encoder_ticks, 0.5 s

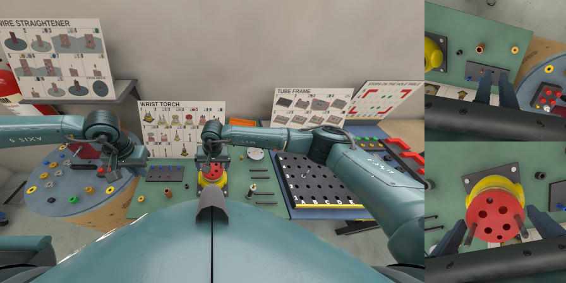R joints 66 15 -90 91 -114 85 -102, 414 -2 131, 1 0 -100, 0 100 0, 104. L joints 101 63 -117 129 -97 73 -114, 342 243 218, 0 0 -100, -1 100 0, 14. Torso joints 499. Base. Head 0 49. Camera 108 0 645, 66 0 -75, 0 -100 0
2803,2215,1029,3087,755,3016,886,104,3195,2765,715,3514,939,2879,753,14,499,0,0,2048,2047,2602

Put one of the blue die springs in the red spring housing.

2859,2260,1086,3181,818,3097,911,104,3130,2660,719,3400,924,2827,756,31,500,0,0,2048,2047,2601
